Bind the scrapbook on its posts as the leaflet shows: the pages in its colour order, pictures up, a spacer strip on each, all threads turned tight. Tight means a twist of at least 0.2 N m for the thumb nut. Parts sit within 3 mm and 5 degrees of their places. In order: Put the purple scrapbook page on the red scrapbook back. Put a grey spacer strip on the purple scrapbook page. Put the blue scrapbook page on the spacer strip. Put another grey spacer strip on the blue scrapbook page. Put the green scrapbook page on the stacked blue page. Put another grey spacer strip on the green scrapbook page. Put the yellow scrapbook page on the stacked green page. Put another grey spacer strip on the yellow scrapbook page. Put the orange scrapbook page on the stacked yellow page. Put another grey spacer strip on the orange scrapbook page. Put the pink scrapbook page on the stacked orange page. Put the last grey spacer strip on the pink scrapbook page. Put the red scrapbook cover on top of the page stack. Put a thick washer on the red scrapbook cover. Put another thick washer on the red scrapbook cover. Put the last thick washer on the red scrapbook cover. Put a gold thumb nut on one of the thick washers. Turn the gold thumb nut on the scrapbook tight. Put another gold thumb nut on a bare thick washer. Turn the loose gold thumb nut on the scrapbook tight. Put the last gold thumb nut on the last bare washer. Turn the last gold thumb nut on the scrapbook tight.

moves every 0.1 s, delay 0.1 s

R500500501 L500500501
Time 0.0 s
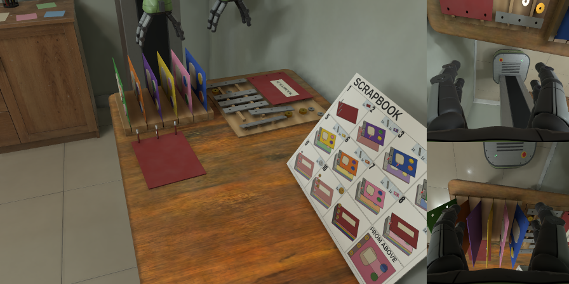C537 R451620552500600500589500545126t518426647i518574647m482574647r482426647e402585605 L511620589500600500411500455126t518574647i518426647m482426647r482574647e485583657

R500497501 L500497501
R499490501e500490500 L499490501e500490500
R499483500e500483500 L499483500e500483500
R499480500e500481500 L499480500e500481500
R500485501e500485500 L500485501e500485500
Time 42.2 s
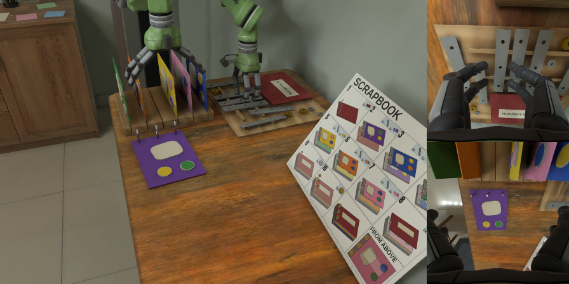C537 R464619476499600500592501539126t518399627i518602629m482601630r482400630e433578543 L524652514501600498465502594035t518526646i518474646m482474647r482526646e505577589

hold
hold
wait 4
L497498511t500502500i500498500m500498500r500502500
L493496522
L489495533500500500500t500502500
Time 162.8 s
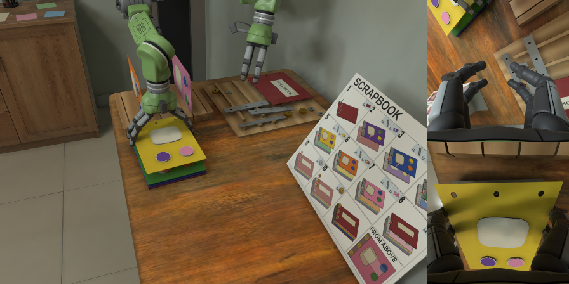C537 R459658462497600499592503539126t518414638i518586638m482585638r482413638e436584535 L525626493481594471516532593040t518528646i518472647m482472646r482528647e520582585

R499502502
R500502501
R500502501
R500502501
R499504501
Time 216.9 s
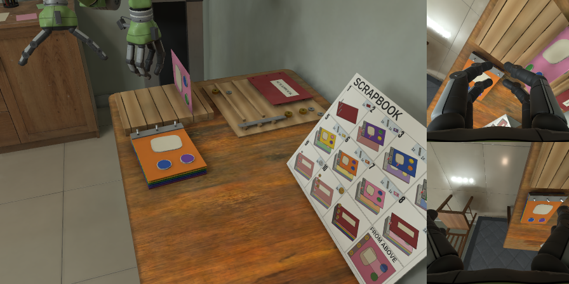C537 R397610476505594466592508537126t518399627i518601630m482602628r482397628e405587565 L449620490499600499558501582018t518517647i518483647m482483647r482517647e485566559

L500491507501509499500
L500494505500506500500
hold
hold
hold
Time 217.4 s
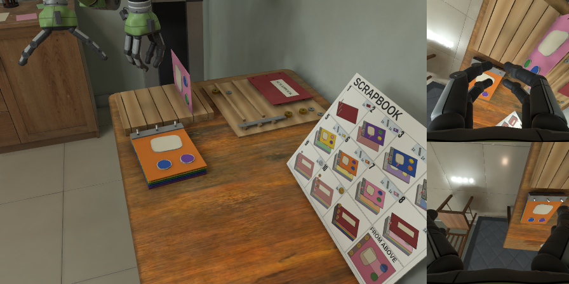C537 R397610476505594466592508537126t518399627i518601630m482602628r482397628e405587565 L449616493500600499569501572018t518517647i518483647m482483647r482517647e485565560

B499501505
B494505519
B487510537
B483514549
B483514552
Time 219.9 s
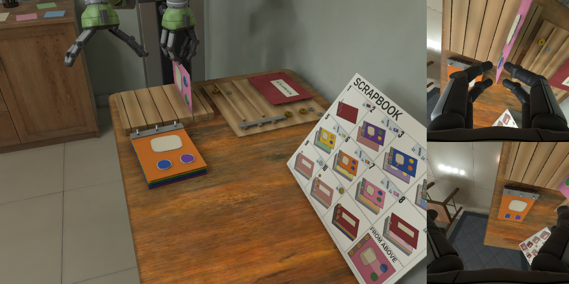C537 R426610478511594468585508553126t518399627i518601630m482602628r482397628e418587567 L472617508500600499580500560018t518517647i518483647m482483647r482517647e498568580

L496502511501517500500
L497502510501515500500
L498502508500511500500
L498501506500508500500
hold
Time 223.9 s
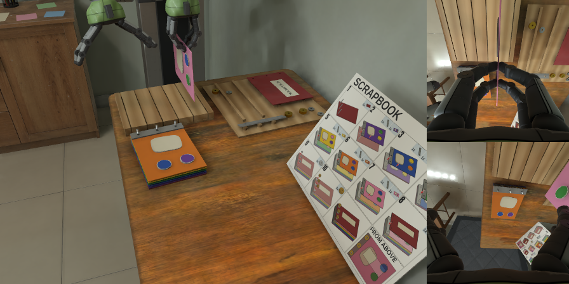C537 R434606479519595477586495551126t518399627i518601630m482602628r482397628e419580563 L476606506500600500594500535000t518506645i518495646m482495646r482506645e499563579

R519488502507501493500 L511454474
R519488502507501493500 L512456474499500501500
R519488502507501493500 L516462473497500506500
R520488502507501492500e502489488 L520468472496500511500
R520488502507501492500e502492487 L523480475495501515500
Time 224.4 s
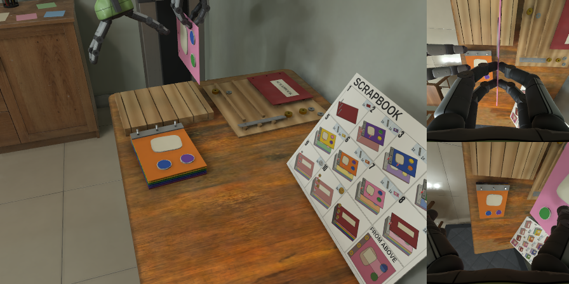C537 R444600479531595489585478547126t518399627i518601630m482602628r482397628e420571558 L483584491495600498594506535000t518506645i518495646m482494646r482506645e500546565

R520489502507501493500e502491488 L523491480494501516500
R520489502507501493500e502490488 L523497483493501517500
R519489502507501493500e502491488 L522497483493501518500
R519489502507501492500e502491488 L522497483493501518500
R519489501507501492500e502491488 L522498482494501517500
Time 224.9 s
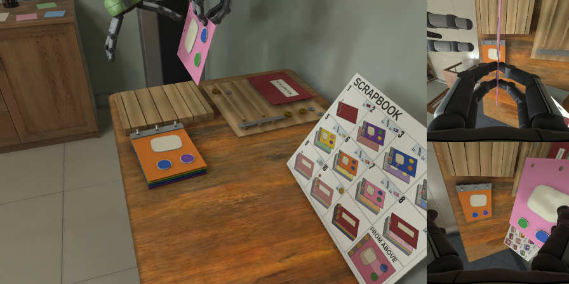C537 R454594480543590500582461541126t518399627i518601630m482602628r482397628e421567552 L493580479465593489588537531000t518506645i518495646m482494646r482506645e512547560

R519488501507501493500e503491489 L522498482494500517500e525508491
R519489502507501493500 L521498483494500517500e524509490
R520489502507501492500 L520498485494501516500
R519489502507501492500 L517498487494501514500
R518489502507501493500 L513498491496500511500
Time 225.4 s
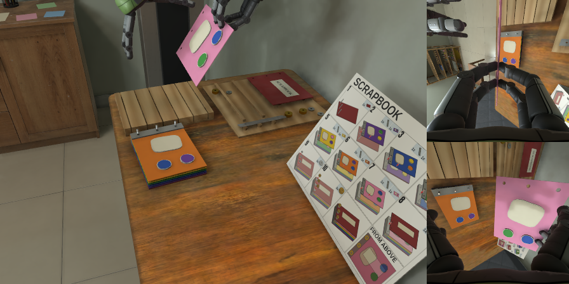C537 R466588480556582512576444533126t518399627i518601630m482602628r482397628e422561546 L504579469438576480572565523000t518506645i518495646m482494646r482506645e526550555

R518489502507501493500 L509498494497499507500
R518489502507501493500
R518491502506501493500 L501499500499500501500
R518496503505501494500
R518501504504501495500
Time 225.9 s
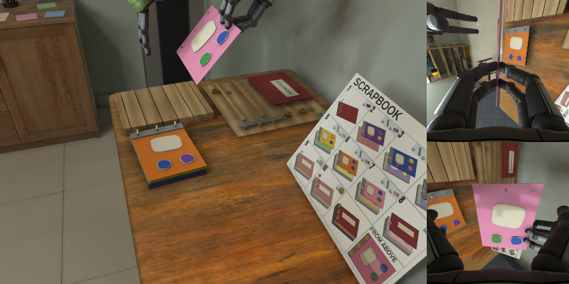C537 R476583481565573521569432524126t518399627i518601630m482602628r482397628e424558542 L507578467433571478567571522000t518506645i518495646m482494646r482506645e529550554

R516505505
R512507505
R508507504500500499500
R505506503
hold
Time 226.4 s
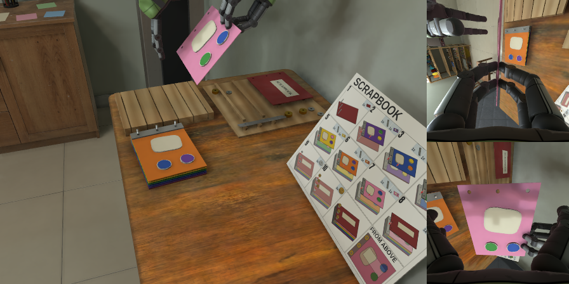C537 R482587482567571522567429522126t518399627i518601630m482602628r482397628e426560543 L507578467433571478567571522000t518506645i518495646m482494646r482506645e529550554

R501500502
hold
hold
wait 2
L499500502
R501499502
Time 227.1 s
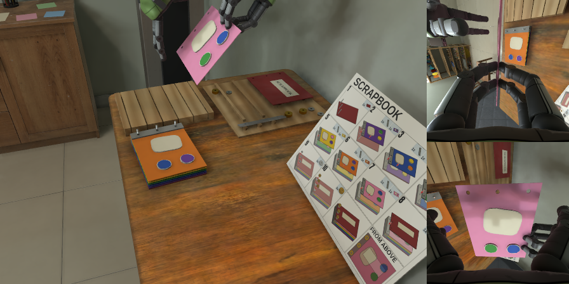C537 R482587483567571522567429522126t518399627i518601630m482602628r482397628e426561543 L507578467433571478567571522000t518506645i518495646m482494646r482506645e529550554

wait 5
L499499502
hold
L500499502
R502502502t500501501i500501500m500499501r500501501
R507507502500500499500
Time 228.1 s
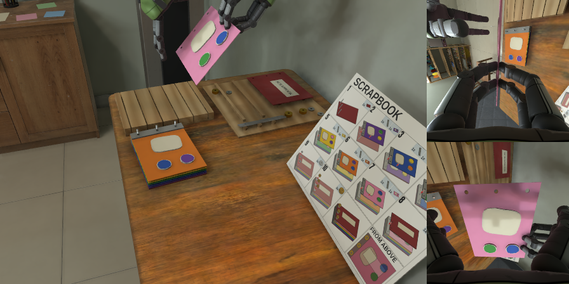C537 R483587483567571522567429522126t518399627i518601630m482602628r482397628e426561543 L506578467433571478568571522000t518506645i518495646m482494646r482506645e528551554

R512512503500500498500
R514515503500500498500i500499500
R514514503500500498500
R512512503500500498500
R508508503
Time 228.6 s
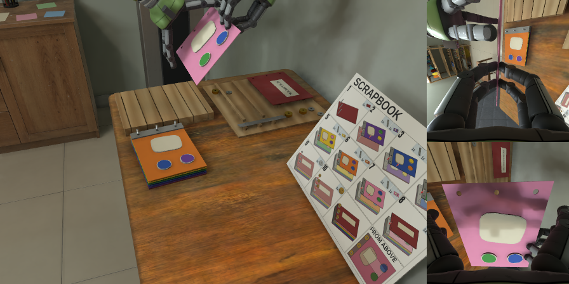C537 R489593484569569523565428522126t518400628i518601630m482602629r482398629e428566543 L507579467433571478567571522000t518506645i518495646m482494646r482506645e529551554

hold
R501500502
hold
Rt500504503i500494503m500495503r500505503
Rt500510508i500488508m500489507r500511507
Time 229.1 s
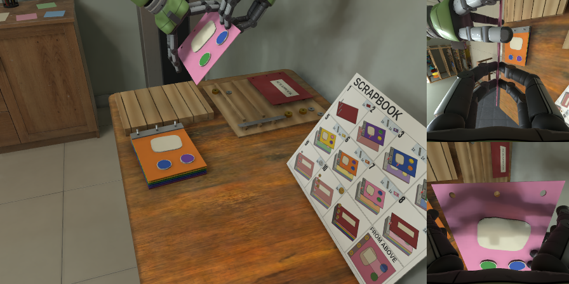C537 R491596484570568523564427522126t518400628i518600630m482601629r482398629e428567544 L507578467433571478567571522000t518506645i518495646m482494646r482506645e529551554

Rt500511508i500487508m500488507r500512507
Rt500512509i500488508m500489507r500512507
Rt500506505i500503498m500490507r500510507
Rt500501500i500494503m500494503r500507503
Rt500511504i500475510m500477509r500522509
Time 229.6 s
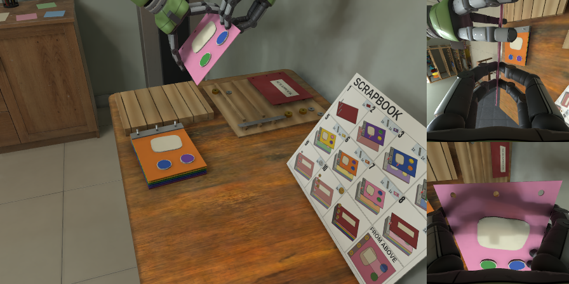C537 R491595484570568523564427522126t518411638i518591636m482591637r482410637e428567544 L507579467433571478568570522000t518506645i518495646m482494646r482506645e529551554

Rt500522508i500455514m500459513r500538512
Rt500527510i500451512m500453512r500547513
hold
Rt500527510i500455511m500457511r500547513
Ri500456511m500459511
hold
Lt500485493i500522488m500522488r500479489
Lt500499499i500502499m500503499r500498499
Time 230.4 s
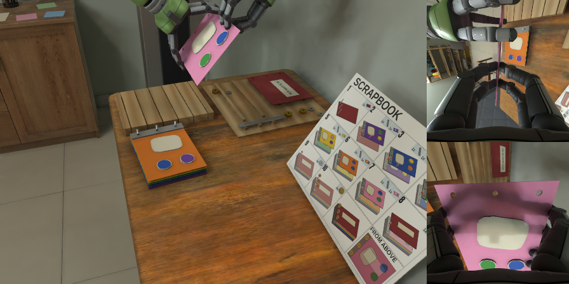C537 R491595484570568522564427522126t518412637i518584639m482584638r482412637e428567544 L507579467433571478568570521000t518506645i518495646m482494646r482505645e528551554

Lt500501500i500499500m500499500r500501500
Lt500501500i500499500m500499500r500501500
Lt500501499i500498499m500499499r500501499
Lt500502499i500498499m500498499r500502499
Lt500506500i500492500m500493500r500507500
Lt500508500r500508500
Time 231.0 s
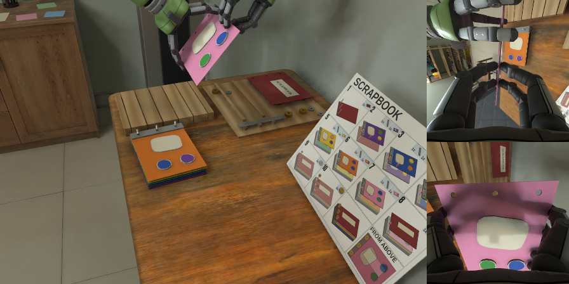C537 R491595484570568522564427522126t518412637i518584639m482584639r482412637e428567544 L507578467433571478567571522003t518511646i518492645m482491646r482509646e529551554

Lt500505501r500506501
Lt500501501i500497501
hold
Li500499500m500499500
Ri500457511m500460511r500548513
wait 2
R493506499
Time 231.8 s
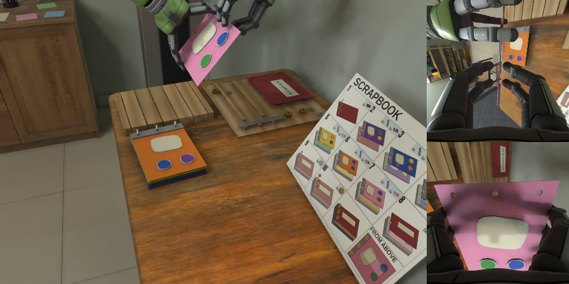C537 R491595484570568523564427522126t518412637i518584639m482584639r482412637e428567544 L507578467433571478567571522015t518516647i518484646m482484646r482516646e529551554

R487514497500500501500
R481522493499500504500
R478527490497500507500 L499500502t500503500i500497500m500497500r500502500
R479530489495499512500 L501504503501497499500t500508500i500492500m500492500r500508500
R481530488494499516500m500461511r500549513 L504509505503493499500t500512500i500488500m500488500r500512500
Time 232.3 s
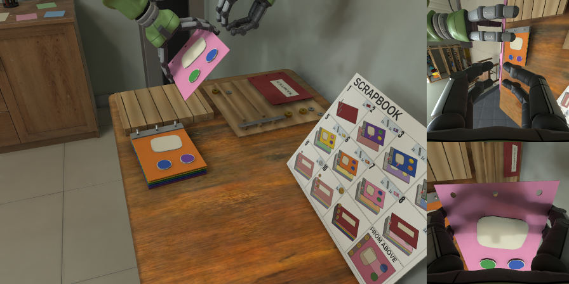C537 R483606480565573521569432524126t518412637i518584639m482584639r482412637e427569543 L507579467433571478567570522018t518517647i518483646m482483646r482517647e529551554

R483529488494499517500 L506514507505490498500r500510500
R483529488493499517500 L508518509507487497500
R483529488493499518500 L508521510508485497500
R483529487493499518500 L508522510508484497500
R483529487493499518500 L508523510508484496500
